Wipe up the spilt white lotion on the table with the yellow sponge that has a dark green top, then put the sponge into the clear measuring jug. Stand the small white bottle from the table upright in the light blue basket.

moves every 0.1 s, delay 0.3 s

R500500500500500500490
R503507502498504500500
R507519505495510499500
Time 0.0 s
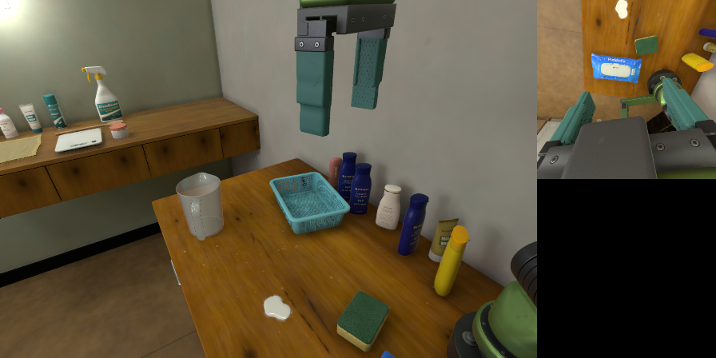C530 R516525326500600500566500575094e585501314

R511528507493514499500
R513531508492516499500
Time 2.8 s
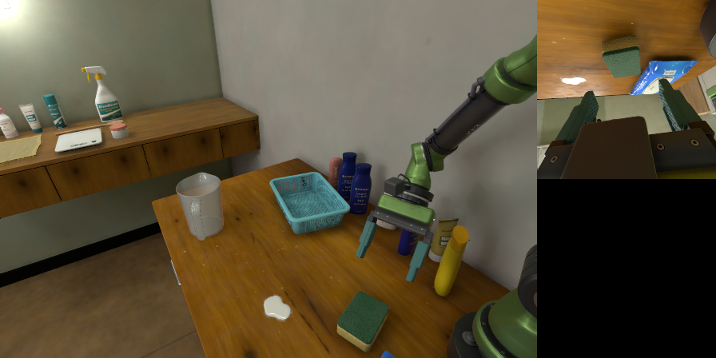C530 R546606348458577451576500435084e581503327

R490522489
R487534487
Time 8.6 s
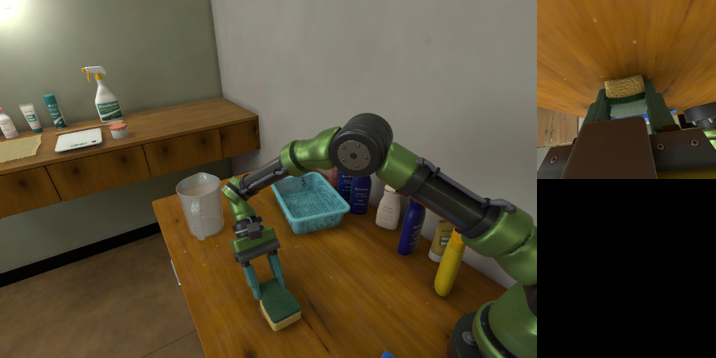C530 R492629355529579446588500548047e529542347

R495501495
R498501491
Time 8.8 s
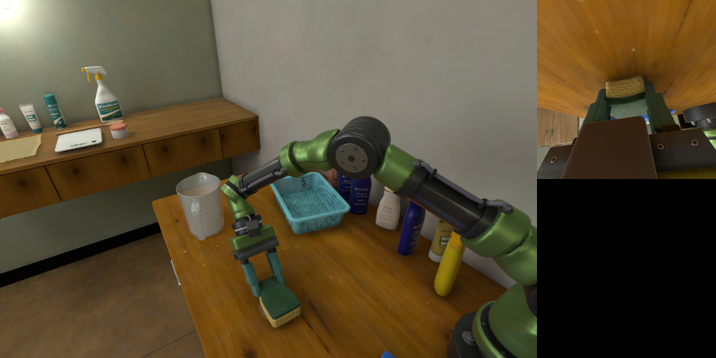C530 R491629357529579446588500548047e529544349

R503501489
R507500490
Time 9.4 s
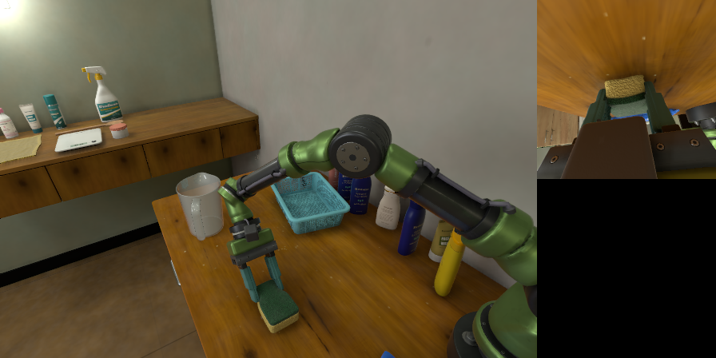C530 R491629353529579447588500548047e529542347

R499501519
R492501517
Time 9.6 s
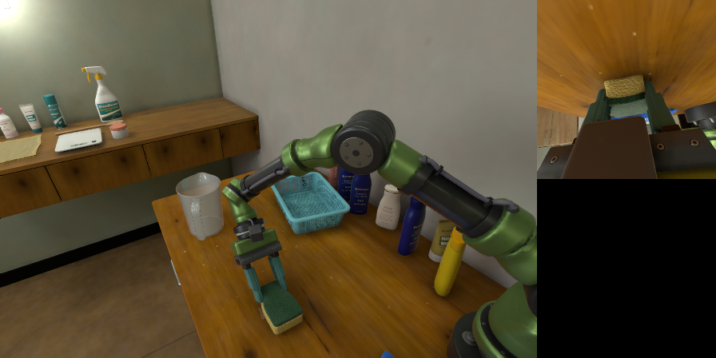C530 R494629353529579446588500548047e530540347

R486500512
R480500504
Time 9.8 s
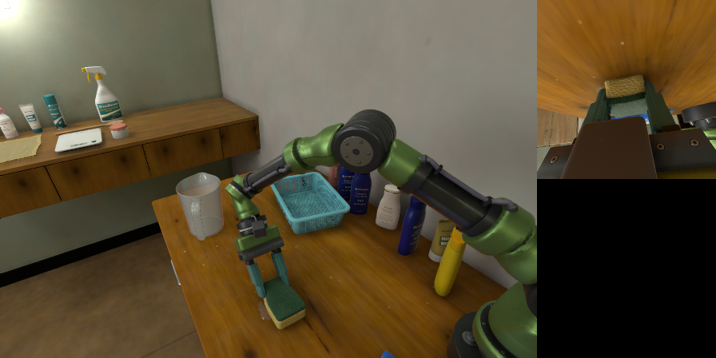C530 R494629357529579446588500548047e530542349

R478500495
R482500484
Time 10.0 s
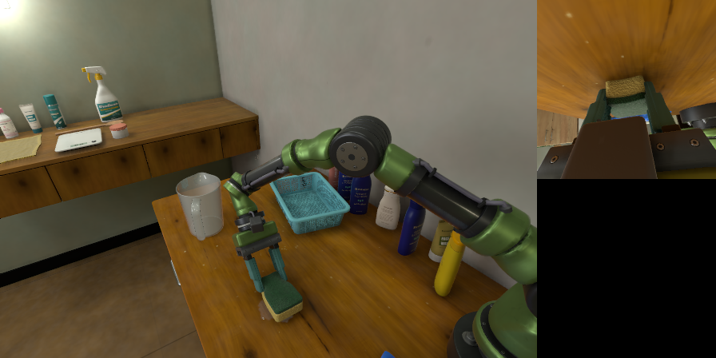C530 R491629360529579446588500548047e529545351

R490500477
R500500474
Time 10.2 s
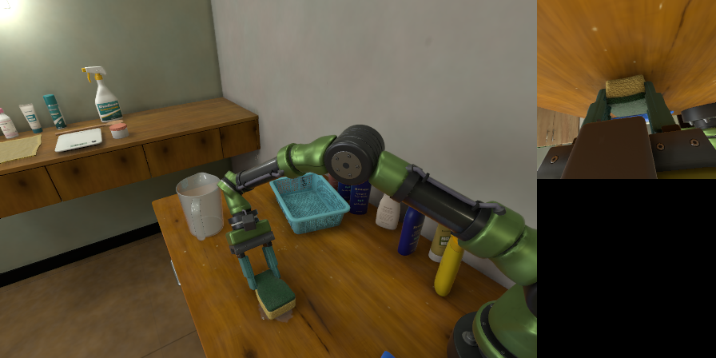C530 R487629360529579446588500548047e527549351

R510501476
R518500483
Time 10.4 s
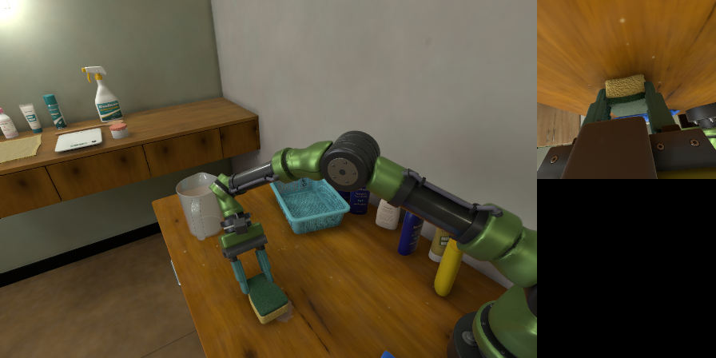C530 R485629357529579447588500548047e526549350

R523500491
R524501502
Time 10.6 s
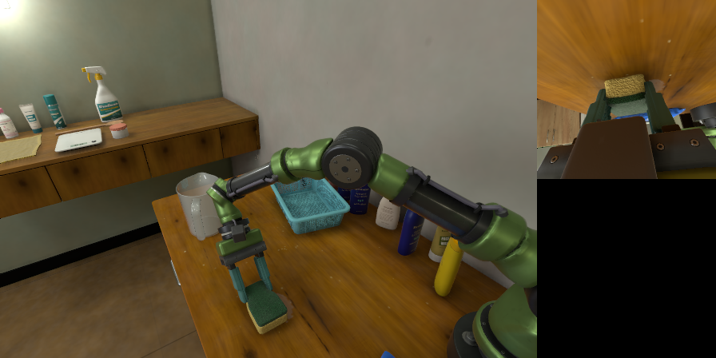C530 R485629351529579447588500548047e526547347

R523501511
R517500519
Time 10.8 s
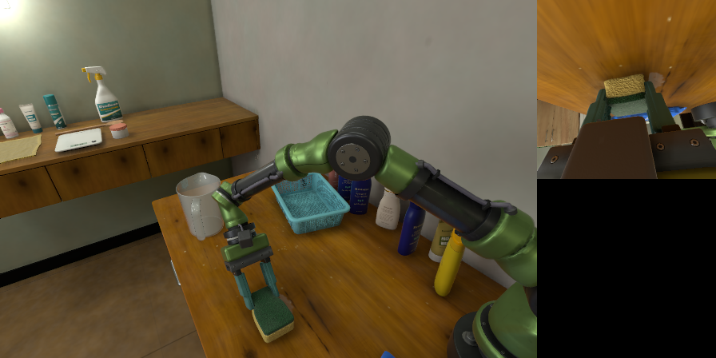C530 R489629348529579447588500548047e528542345

R509500524
R499501526
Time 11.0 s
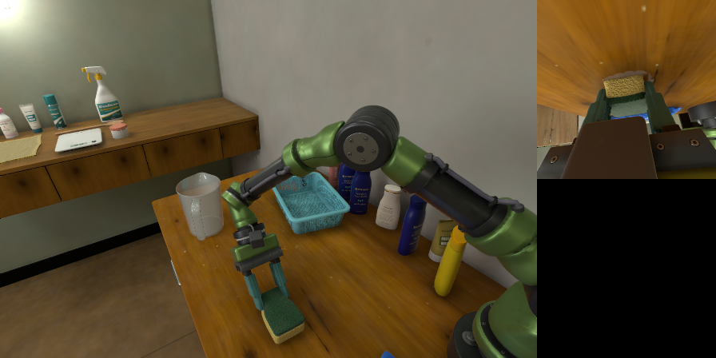C530 R494629349529579446588500548047e530538344

R490501523
R482501516
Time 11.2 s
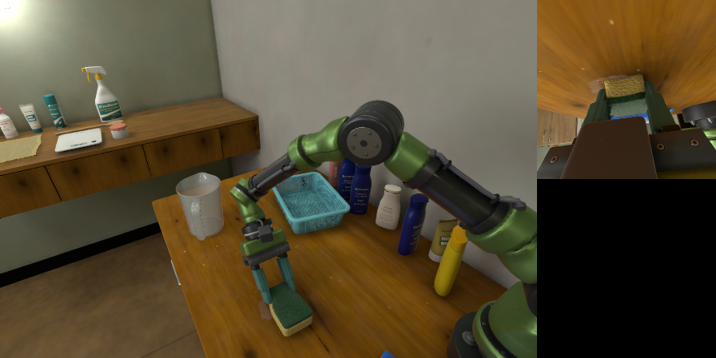C530 R498629353529579446588500548047e532537346

R478501509
R484500504
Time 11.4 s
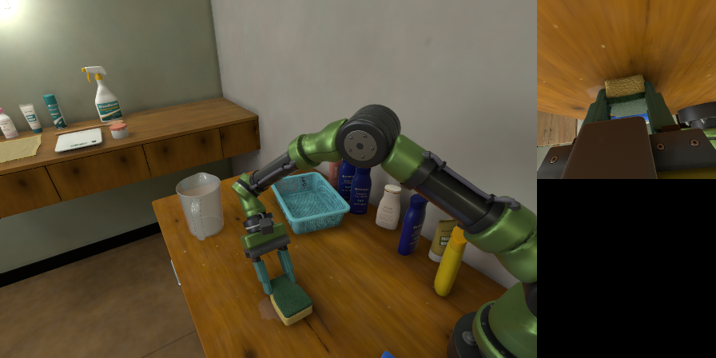C530 R497629358529579446588500548047e532539349

R493500501
hold
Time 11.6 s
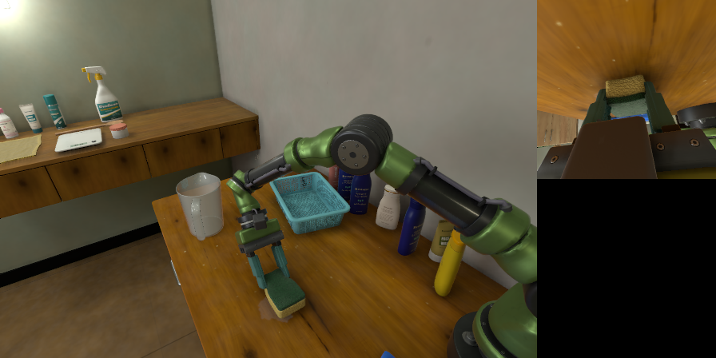C530 R493629361529579446588500548047e530543351

hold
R498489501504499504500
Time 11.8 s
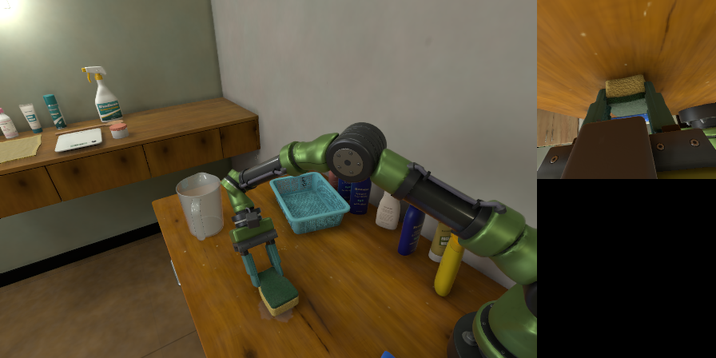C530 R491629362529579446588500548047e529547352

R496476504508498507500
R492467509511498509500
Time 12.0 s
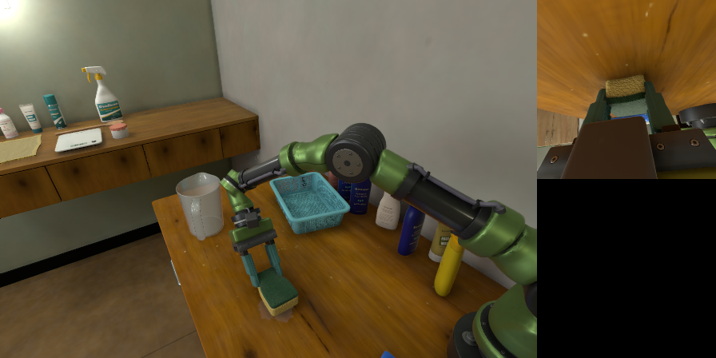C530 R491629362529579446588500548047e529547352

R488465514513497510500
R483465519514497511500
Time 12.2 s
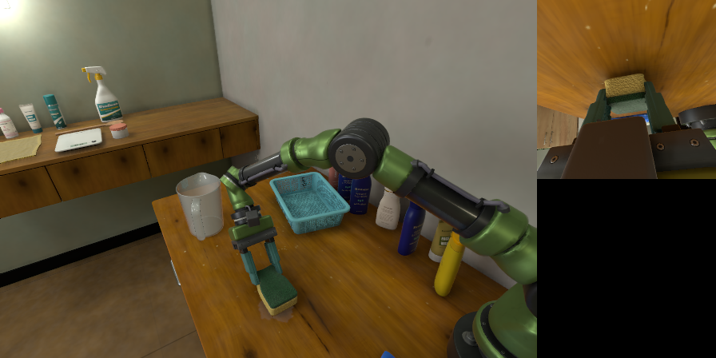C530 R490626363527582450587501549047e529545351

R480467523514497511500
R477469525514497511500
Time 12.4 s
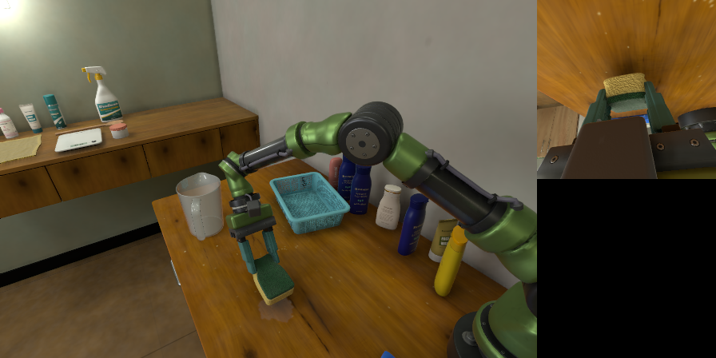C530 R488619365522588458586502550047e532538348

R476472527514497511500
R475473528514497511500
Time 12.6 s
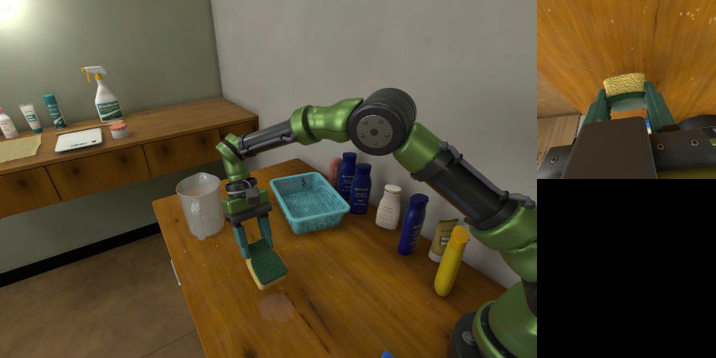C530 R483609371514595471585504553047e535531344

R474474529514497511500
R474474529514497511500
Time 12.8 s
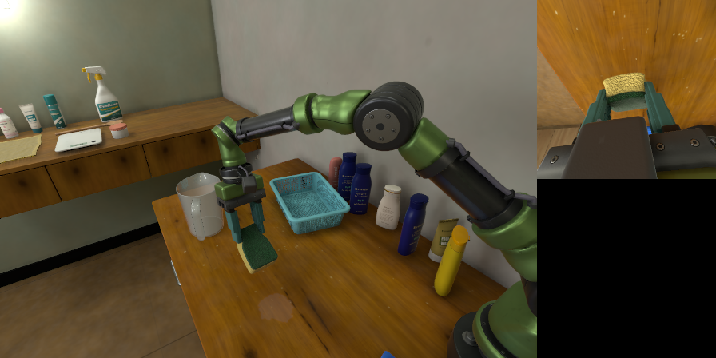C530 R480605375509597479583504555047e536530344

R474474529514497511500
R474473529514497511500
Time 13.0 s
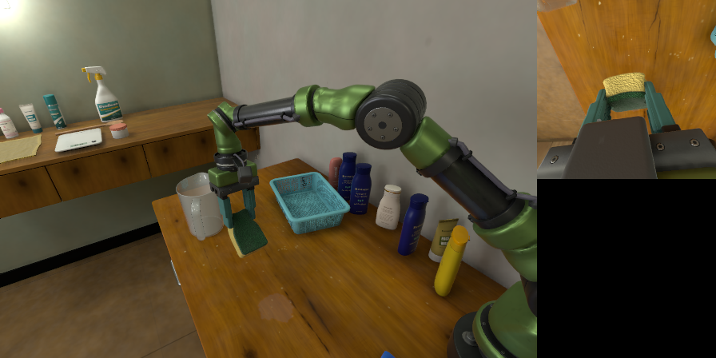C530 R474599382502599490582505557047e536530343

R474472529514497511500
R474472530514497512500
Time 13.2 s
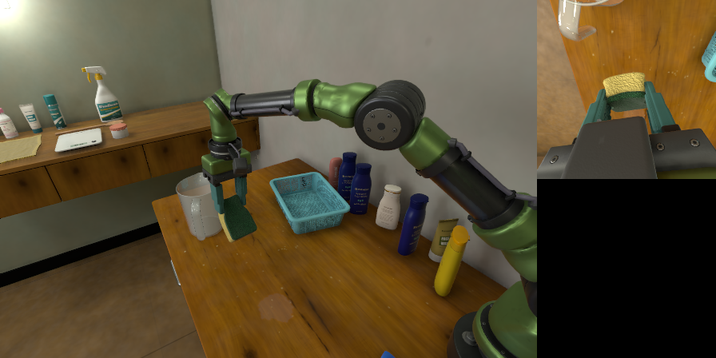C530 R469593388494600500580505560047e536530343

R474472529514497512500
R474473529514497511500
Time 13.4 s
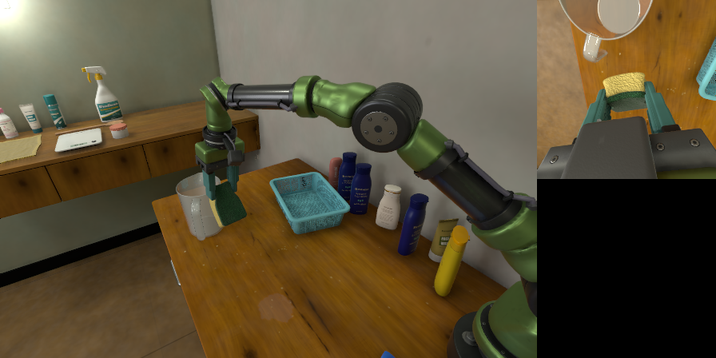C530 R464587394486599510578504562047e535531344

R473474529514497511500
R475480527512497510500
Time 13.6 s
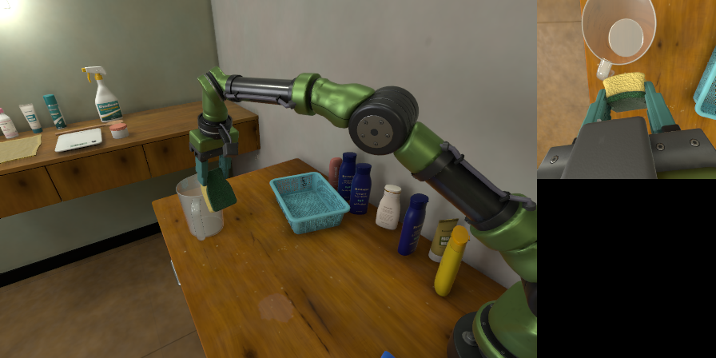C530 R458581401478595520577504564047e535532344

R477485524510497509500
R480491522510498508500
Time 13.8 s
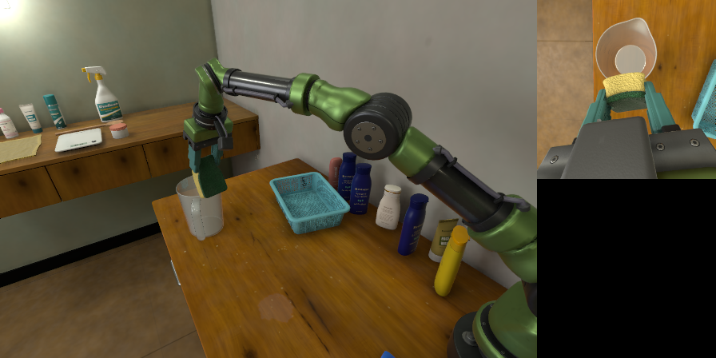C530 R453575407470591530575503566047e533535346

R484501516509499507500
R488510510507499506500
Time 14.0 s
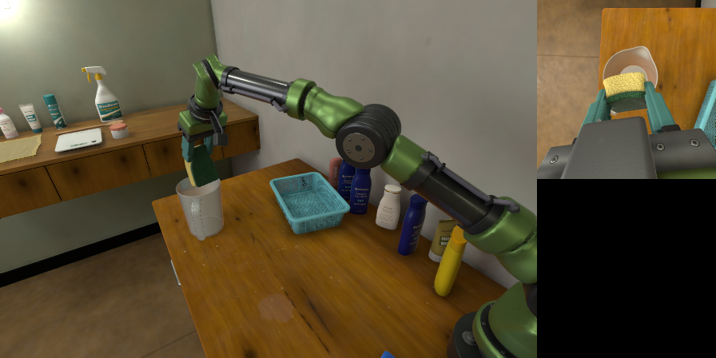C530 R448571413464586536573502568047e532539349

R493510504504498504500
hold
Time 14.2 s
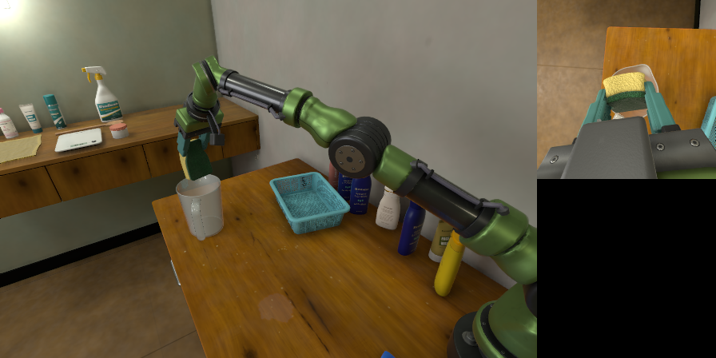C530 R444571418458580543572500569047e530544351

hold
R500515500499500499500
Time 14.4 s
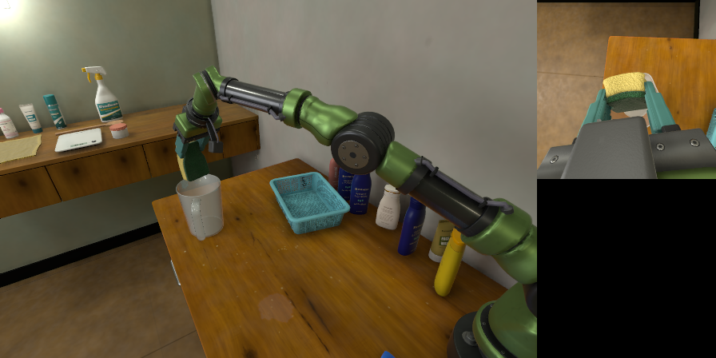C530 R442573420455577545571500570047e531541350

R500532501498500497500
R499542501497500496500
